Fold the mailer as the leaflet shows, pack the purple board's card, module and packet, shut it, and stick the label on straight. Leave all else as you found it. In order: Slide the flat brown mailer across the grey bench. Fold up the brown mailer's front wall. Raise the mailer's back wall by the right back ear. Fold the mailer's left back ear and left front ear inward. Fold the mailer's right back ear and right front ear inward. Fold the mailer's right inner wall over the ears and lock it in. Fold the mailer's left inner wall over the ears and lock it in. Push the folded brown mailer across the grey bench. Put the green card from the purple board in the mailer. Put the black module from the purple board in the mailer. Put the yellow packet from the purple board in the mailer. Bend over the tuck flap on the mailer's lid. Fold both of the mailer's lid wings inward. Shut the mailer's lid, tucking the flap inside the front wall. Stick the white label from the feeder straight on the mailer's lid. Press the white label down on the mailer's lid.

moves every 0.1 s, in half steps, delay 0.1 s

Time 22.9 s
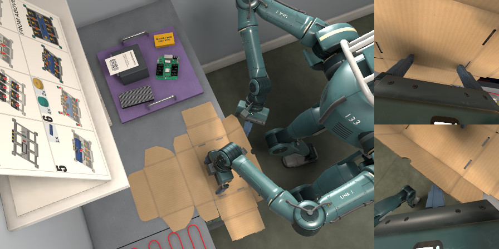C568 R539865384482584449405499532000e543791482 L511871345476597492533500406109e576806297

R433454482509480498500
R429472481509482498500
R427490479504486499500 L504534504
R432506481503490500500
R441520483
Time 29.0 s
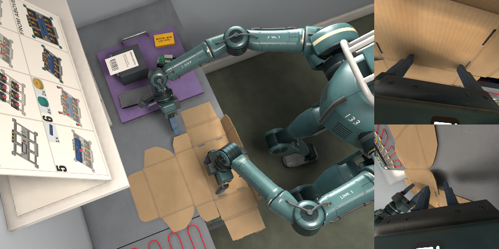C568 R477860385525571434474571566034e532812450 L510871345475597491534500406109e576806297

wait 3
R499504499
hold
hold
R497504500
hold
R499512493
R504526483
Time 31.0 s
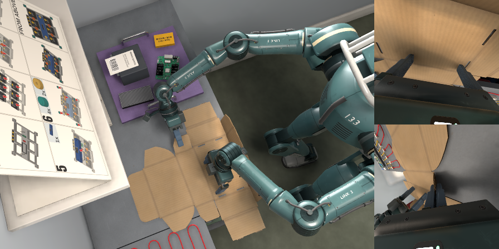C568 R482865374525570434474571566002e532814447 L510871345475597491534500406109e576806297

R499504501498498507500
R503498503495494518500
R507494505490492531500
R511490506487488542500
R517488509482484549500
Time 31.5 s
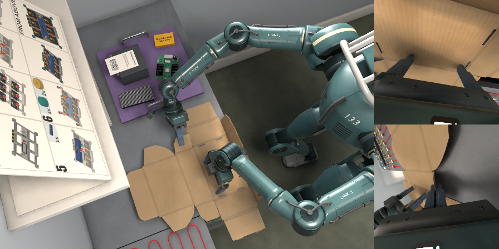C568 R483864374513570429459569560003e533811460 L511871345475597491534500406109e576806297

R521488511479480551500
R524490511475472553500
R525494513470462554500
R525498513470454554500
R522502512473446557500
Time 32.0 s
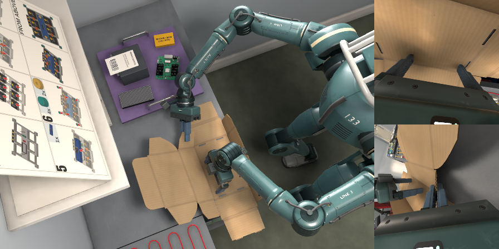C568 R487861377500552415419550531007e540819477 L511871346476597492532500405109e576806297

R518506511476440557500
R512508508479434557500
R507508505483436550500
R503506500488442540500
R500504497496458528510
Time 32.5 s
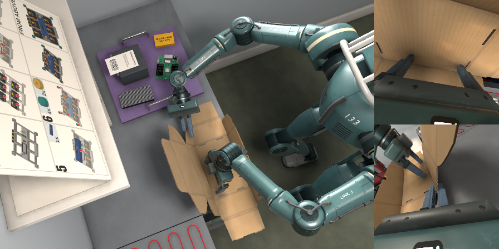C568 R490862380525539412403512478006e539829469 L511871346476597492532500405109e576806297

R497502494499480517507
hold
hold
hold
hold
R507498481500494500500
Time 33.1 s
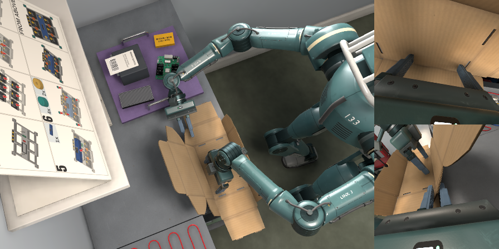C568 R490862380529541414405504470016e538829466 L511871346476597492533500405109e576806297

R518494449500488500500
R525488429497486500500
R526488431497490500500
R518494457496494498485
R509500481
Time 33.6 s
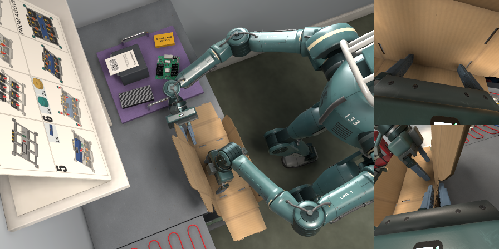C568 R493860370533542415406503465014e536829459 L511871346476597492532500405110e576806297

hold
hold
R499502493500500500500
R498502491
hold
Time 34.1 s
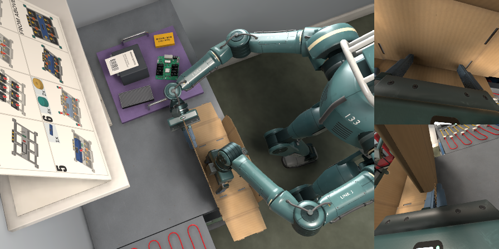C568 R494860369535541416407505464003e536829459 L511871345476597492532500405110e576806297

hold
R496502496 L521502497503488494490
R496502498 L543472488505470490460
L561454466511446488500
R500504503 L569450448515428487500
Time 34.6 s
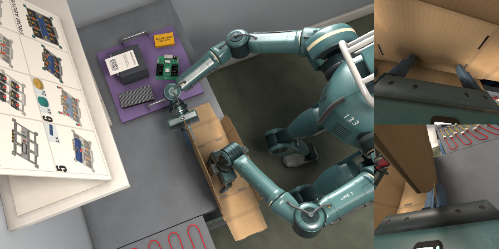C568 R494860369535541416407505464003e536829459 L516868344481598491546501411094e578803293

L573466434516418485500
L567476431519416483500
L554486435532422482500
L539494438547430487500
L526500442559436490500
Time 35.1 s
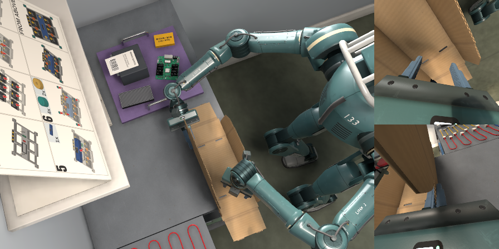C568 R494860369534541415407504464003e536829459 L533860327498600506593504463070e594804275

L516502446566440492500
L511504450567444494500e593542448
L508506452565444498534e596538457
L492506461561440507500e591534466
L474508475553436520500
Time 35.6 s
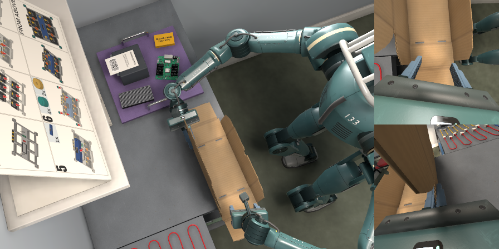C568 R494860369534541415407504464003e536828459 L536861314485581557598504520080e619815261

L456508496544434525500
L448510514536440524500
L454508539520462517500
L466512552507484507500
L481522541500498503500
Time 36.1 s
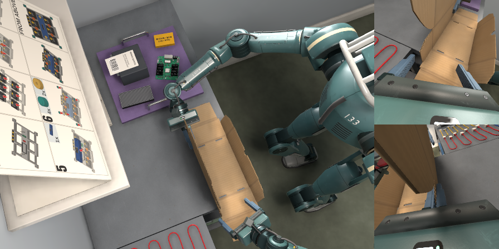C568 R494860369534541415407504464003e536828459 L526863317444555562577506564104e626821260

L493532519499504501497
L501534504500504500500
L501526501
L504514502500498500490
L511510503499494501478
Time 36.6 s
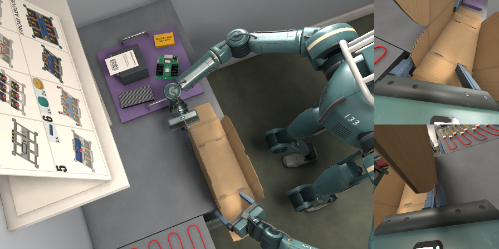C568 R494860369534541415407504464003e536828459 L524869321444554563577507563097e624824261

L514510506496492501500
L514510506496492501482
L514510509494498503500
L514508512494504503482
L512508513494514503500
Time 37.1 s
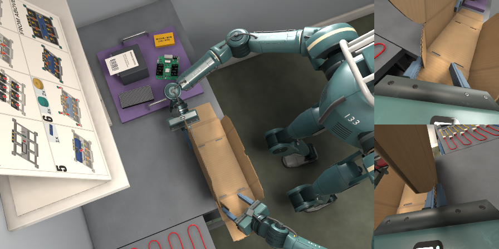C568 R494860369534541415407504464003e536828459 L527869323440554559574509567062e627822260

L511508515493524504486
L509510516493540504500
L506506519496550504500
L502494520509542492503e457518518
L499480523519526480507e455506516
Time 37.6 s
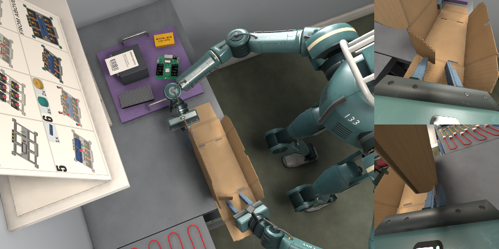C568 R494860369534541415407504464003e536828459 L529869327457554573590513542043e621827263

L494470529516512482500e467498511
L493476531e478494506
L493486525
R500504500 L495490515501500501512
L505496493
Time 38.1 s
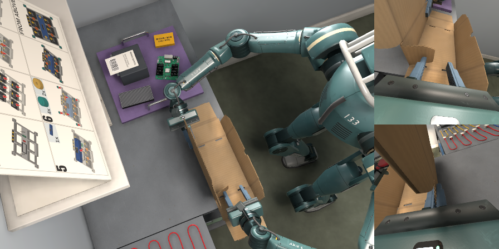C568 R494860369535540415407504464003e536829459 L528863333469551580593500536054e615826265

L516500467500500500518
L528500445
L533502432500500500521
L533502432
L533502438500500500525
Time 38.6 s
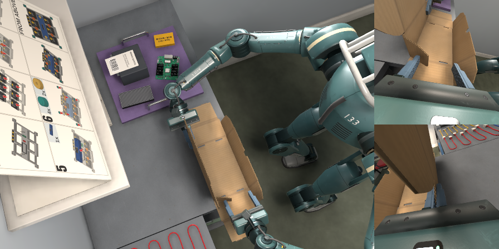C568 R494860369534541415407504464003e536829459 L534863322468550580593501536090e625825261

L537500461
L539500484
L526500498
L508500500
hold
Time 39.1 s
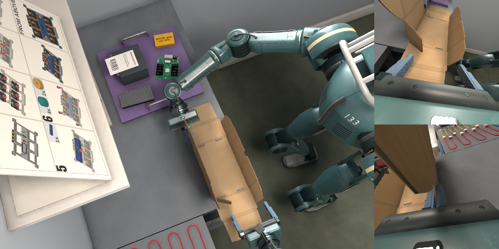C568 R494860369534541415407504464003e536829459 L542863315468550580593501536110e632823259

L500502500
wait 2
L503502503
L505502506500502500500
L507502510
L502500517
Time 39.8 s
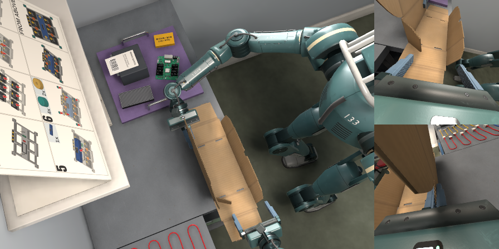C568 R494860369534541415407504464003e536829459 L543864315469550581593501535110e632823259

L491500532
L480500540500500500494
L469500525
L462500502500500500488
L458500492e463500509
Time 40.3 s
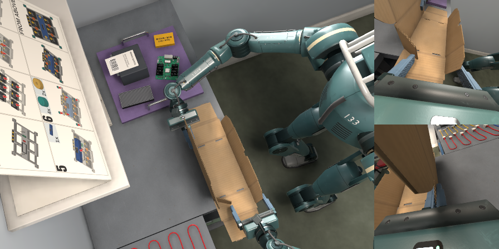C568 R494860369534541415407504464003e536829459 L538864322469550581594501535100e626825261

L461500495500500500480
L469500501
L478502509500500500477
L484500515
L486500523500498500488
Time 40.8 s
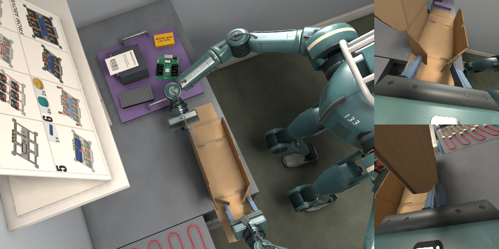C568 R493860370534541415406504465003e536829460 L530864322470550581594500534063e619826263

L485500535
L484500544500500500510
L482500549
L482502551500500500523
L484502544
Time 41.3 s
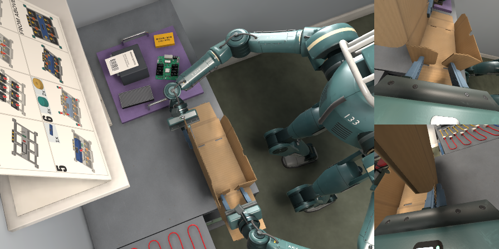C568 R494860370534541415407504464003e536829459 L526863332469550581594500535069e613827266

L487500539500500500520
L490500528
L493500519500500500519
L501500513
L507500510
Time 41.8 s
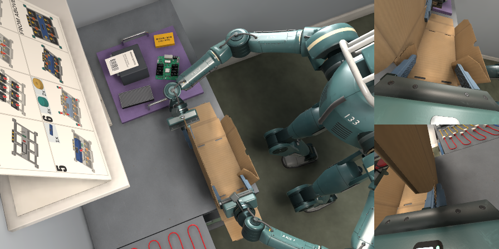C568 R493860370534541415407504465003e536828459 L524864340469551581594500535106e610827268

hold
L503502500500500500490
L499502493500500500490
L499502484500500500490
L503502465500500500490
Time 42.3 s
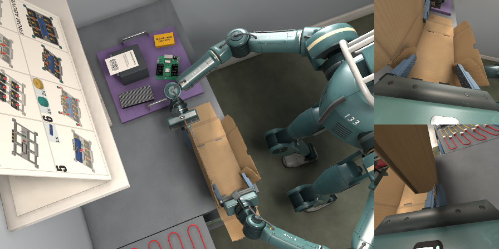C568 R494860370534541415407504464003e536828459 L525863340469550581594500535096e611827267

L513498445500496500490
L524478425493472495469
L534458421486448491500e590430454
L528456448486442491500e575424464
L515468484490450492500e546436480
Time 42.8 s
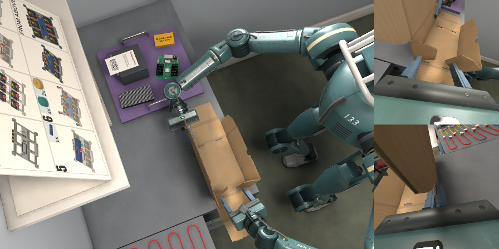C568 R494860370534541415407504464003e536829459 L530858324453557568582500557062e627816259

L507474502495454491500
L507474505495456491500
L507476505495456491500
L504476507495454491500e484476503
L502474509496454493500e477478504
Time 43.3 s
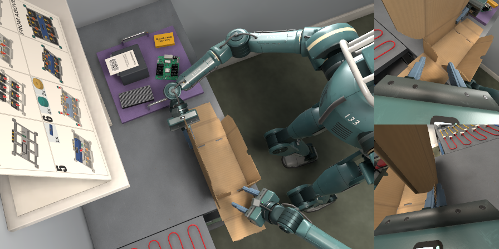C568 R494860369534541415407504464003e536828459 L533851324435564541553499585055e628807258

L502474509496454493500e463488509
L502482514496442490500e437494517
L497492521498426489500e395490538
Re499500501 L493504525499418490500
L490518525500418492500
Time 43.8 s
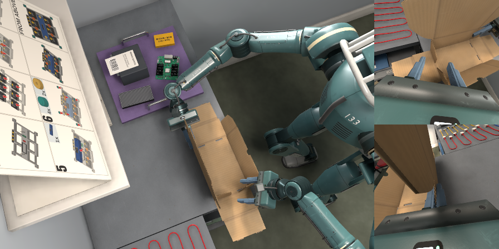C568 R494860369534541415407504464003e536829459 L533847328429571502503500600055e608803266

L491534519500436494500
L495552510499464496500
L499544499500486497500
L500524497
hold
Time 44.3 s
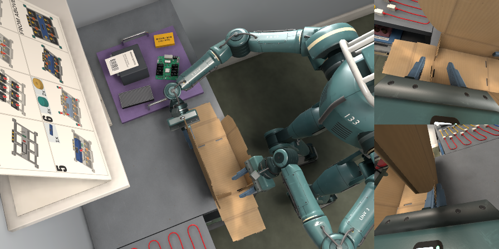C568 R494860369534541415407504464003e536828459 L532856332437573476465501594055e594808275

L499502499500500500500
hold
hold
L510516502493498517495
L517530504487498530489
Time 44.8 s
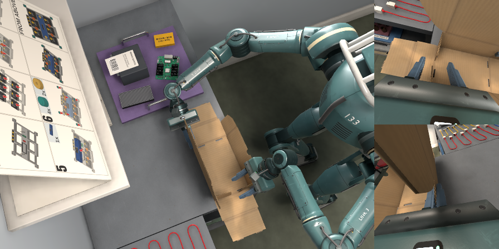C568 R494860369534541415407504464003e536828459 L531856331436573475465500594054e594808275

L510528502487500533500
L493516498489500529492
L486512496493500517500
L486514496497500506494
L482506492500500497500
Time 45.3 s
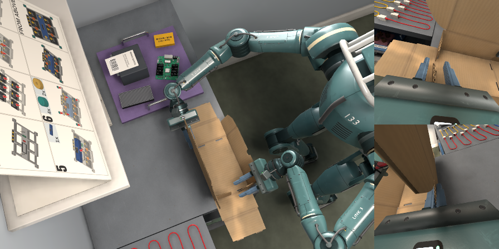C568 R494860369534541415407504464003e536828459 L532862331421553469464501593030e592815277

L476504492503500492492
L472506490508500485500
L472512490508500479488
L472520490508498474500e496486501
L474524492510500469487e494484503
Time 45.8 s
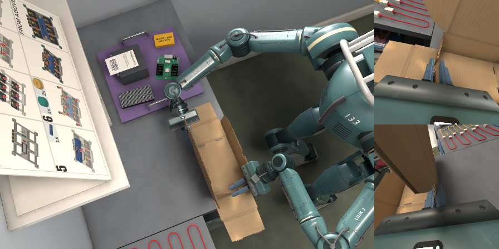C568 R494860370534541415407504464003e536828459 L526863329430567473464501593009e593812276

L482518495508500479500
hold
hold
hold
hold
R500504506500498500513
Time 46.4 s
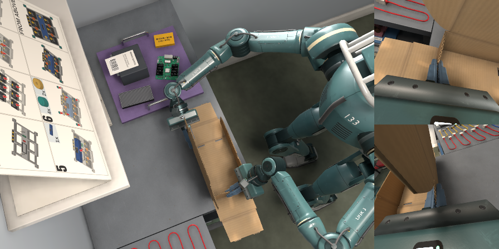C568 R493860370534541415407504465003e536828460 L524865329436573476465500594003e593811276

R498504513500500500530 L500504500
R499506520504506502500
R503500521505512506539
R506502522507514507500
R507502523507514507538
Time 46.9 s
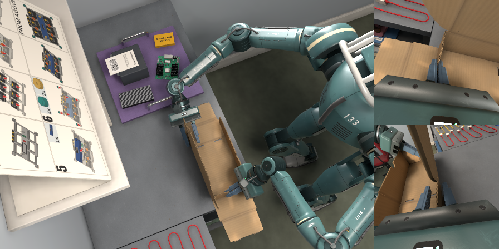C568 R494861374526545415404502471038e538827468 L523865329436573476465500594003e592811276

R509504525507516507500
R510504523507516507537
R510504523507516507500
R509502522507514507536
R510504523507514507500
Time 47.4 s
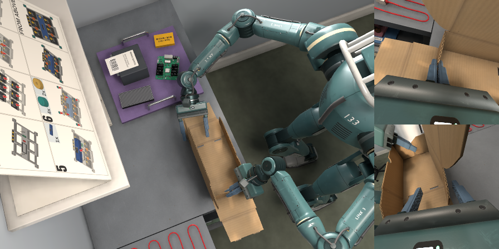C568 R496862380511552415401496485083e543824481 L523865329436573476465500594003e592811276

R510506520507514507517
R508518512
R507530505501500501500
R503534500
R503526500500498500488
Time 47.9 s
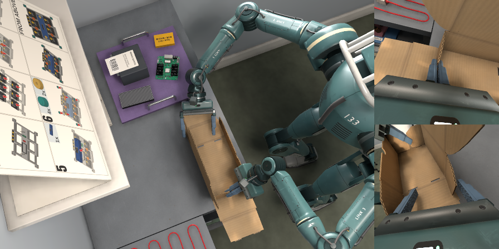C568 R498867383504554416401493490100e546825485 L524865329436573476465500594003e592811276

R507514502500502500500
R512512505501504501485
R514512504503506503500e508490515
R514510504503504506484e506490513
R515510502503498506500e505494509
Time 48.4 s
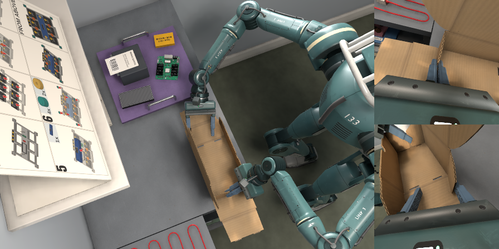C568 R501867383501554416401492494068e547824487 L524865329436573476465500594003e592811277

R517512501503490506482
R519512497503480506500
R517512495501468507487
R516512494501452507500
R515510489501446504504
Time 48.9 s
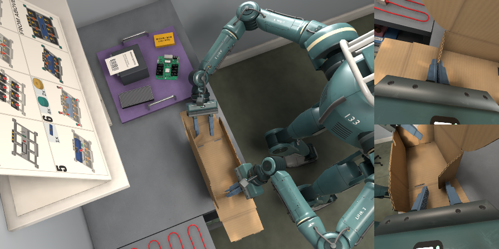C568 R504867383516554417405487472042e545826484 L524865329436573476465500593003e592811277

R516498482499472487500
R517484477501506472504
R517474471501514477500
R514474468500506492500
R510486475
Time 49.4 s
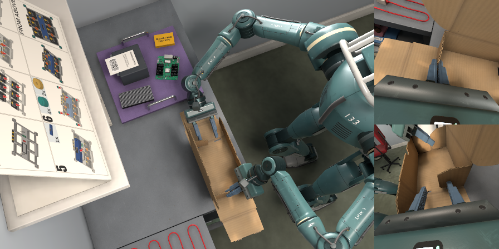C568 R508864377529550418406499466050e542826478 L524865329436573476465500594003e592811276

R505492485500500500512
R498496510
R491498535500500500518
R484500560
R481502571500500500522 L501504501
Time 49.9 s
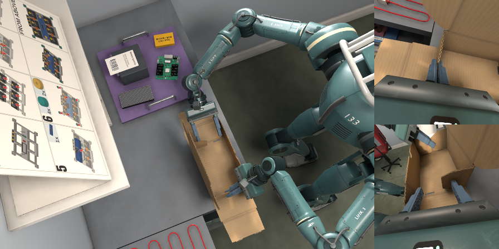C568 R508862382529550419406500466076e544825481 L524865328436573475464500593003e592811277

R481502574
R484500569500500500526e517490531
R493500552e511486525
R503500533e513494521
R505500514e507498510
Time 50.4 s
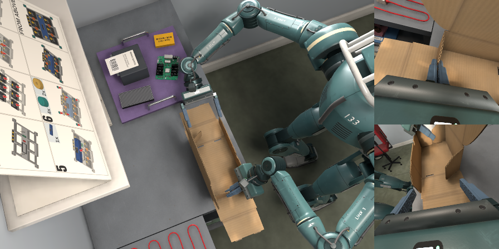C568 R505862397528550418406499467110e548823488 L524865329436573476465500593003e592811276

R503502503
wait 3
R500500500
R501498501
hold
hold
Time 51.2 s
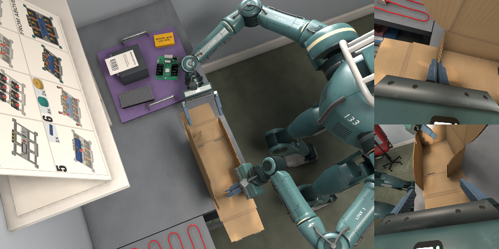C568 R505862398529550418406499467110e548823489 L524865329436573476464500593003e592811276

hold
R499500493500498500500
R498500483500496500500
R505500466500496500500
R508500455500498500482
R498500459
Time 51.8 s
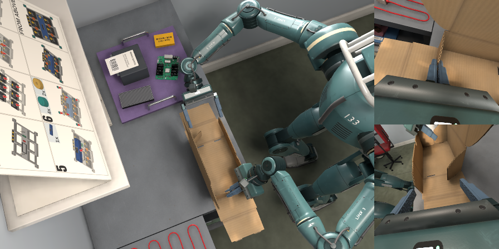C568 R506862393530550419407499464110e546824485 L524865329436573476464500593003e592811276

R486500470500500500469
R483502478
R490500480500500500472
R498500477
R506500473500502500485
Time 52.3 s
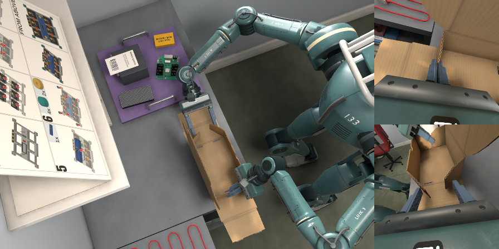C568 R504862386531550419407500464067e543825480 L524865328437573475463500593003e592811277

R513500464
R516500456500500500509
R518500451
R520502450500500500519
R518502454
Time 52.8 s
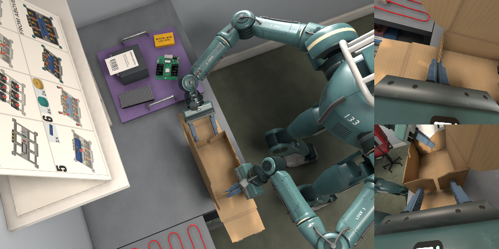C568 R507862376531551419407499464070e541826475 L524865328436573475464500593003e592811276

R515502460499500499520
R511500471
R508500479
hold
R500502497500500500490
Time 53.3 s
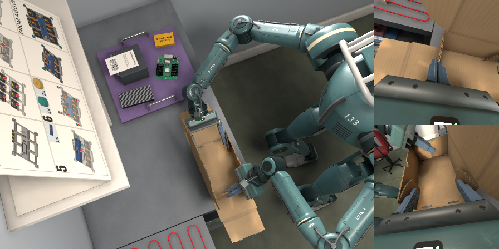C568 R510862368531550419407500464094e539826472 L524865328436573476464500593003e593811276

R498502504
R496502514500500500490
R487502536500500500490e507494520
R479500560500502500490e512488535
R476492581500512500460
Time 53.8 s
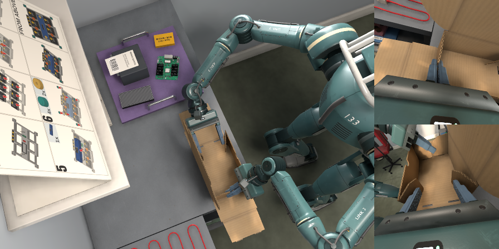C568 R509862371531550419407500464075e540826474 L524865328436573476464500593003e592811276

R482484594500526500460
R493480603500542500460
R504484606500556500460
R517490609500568500460
R529496603500572500462
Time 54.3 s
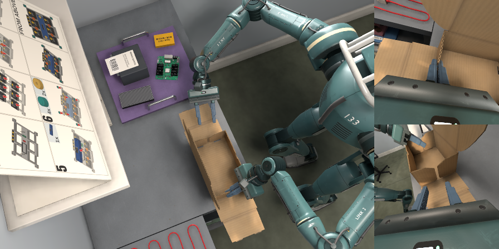C568 R506858399501550414400499499034e561818503 L524865329436573476464500593003e592811276

R532502584500562500500
R529508565500550500500
R524510551500542500500
R521508538499532499500
R514508528499524499500
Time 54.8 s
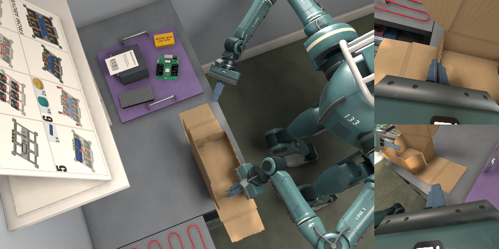C568 R514860418459550424411499547000e582808516 L524865329436573476464500593003e592811276

R512506522500518500500
R508504512500512500500
R503502506
hold
hold
